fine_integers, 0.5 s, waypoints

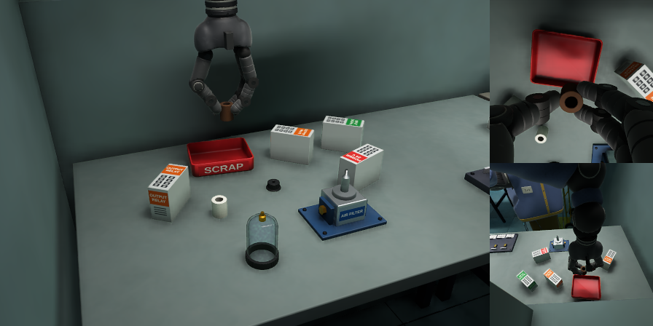R 785 97 152, -2 -1 -100, -34 -94 1, 16, tips 0 -23 176, 15 16 178, -15 14 177. Camera 85 582 482, 70 -53 -48, -61 -79 -1
78508,9702,15250,30845,-5391,-265,1560,0,-2312,17562,1517,1572,17774,-1517,1424,17738

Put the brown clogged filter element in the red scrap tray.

81472,10185,9430,30866,-5393,-84,104,0,-494,16830,1517,24,17147,-1517,-33,17146
